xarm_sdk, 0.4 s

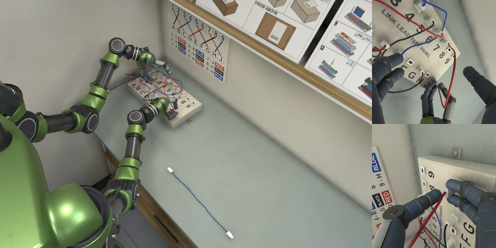R 718 230 95, 80 5 -60, -60 -4 -80, 6, tips 0 2 140, 12 26 146, -12 26 146. L 739 373 175, 38 -34 -86, 60 -62 51, 86, tips 0 52 145, 12 -51 146, -12 -52 146. Base. Camera 53 -606 1218, 43 49 -76, 75 -66 0
right.set_servo_cartesian([718.2, 230.1, 94.9, -126.7, -0.3, -86.3])
right.set_gripper_position(44)
right.move_thumb(0.0, 2.1, 139.7)
right.move_index(11.5, 25.5, 146.3)
right.move_middle(-11.5, 25.9, 145.9)
left.set_servo_cartesian([739.2, 372.6, 175.4, 149.5, -2.1, 45.0])
left.set_gripper_position(583)
left.move_thumb(0.0, 52.1, 145.2)
left.move_index(11.5, -51.5, 146.4)
left.move_middle(-11.5, -51.5, 146.3)
base.move(0.0, 0.0, 0.0)

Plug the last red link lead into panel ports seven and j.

right.set_servo_cartesian([718.4, 228.8, 81.2, -126.7, -0.4, -86.3])
right.set_gripper_position(49)
right.move_thumb(0.0, 3.8, 138.8)
right.move_index(11.5, 27.6, 147.0)
right.move_middle(-11.5, 28.5, 147.1)
left.set_servo_cartesian([739.2, 372.6, 175.5, 149.6, -2.2, 45.0])
left.set_gripper_position(581)
left.move_thumb(0.0, 52.2, 145.3)
left.move_index(11.5, -51.1, 146.4)
left.move_middle(-11.5, -51.6, 146.1)
base.move(0.0, -0.2, 0.0)
